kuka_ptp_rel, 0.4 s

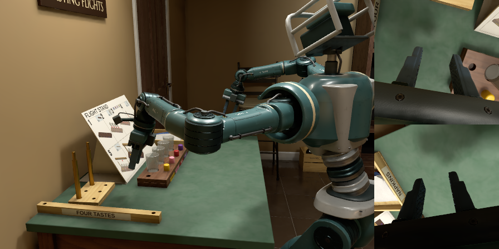R joints 111 27 -119 69 -65 62 -90, 623 -160 138, 24 18 -95, -78 -54 -30, 35. L joints 84 93 -79 106 78 -85 56, 396 533 120, 22 19 -96, 68 -73 1, 40. Torso joints 362. Base. Camera -461 1009 488, 75 -62 -25, -64 -77 -3

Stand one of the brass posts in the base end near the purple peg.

R: PTP_REL {A1 -0.05, A2 -0.03, A3 0.01, A4 -0.09, A5 0.02, A6 0.01, A7 -0.05}
L: PTP_REL {A1 -0.71, A2 -3.90, A3 1.84, A4 -17.73, A5 2.03, A6 -0.88, A7 -11.98}
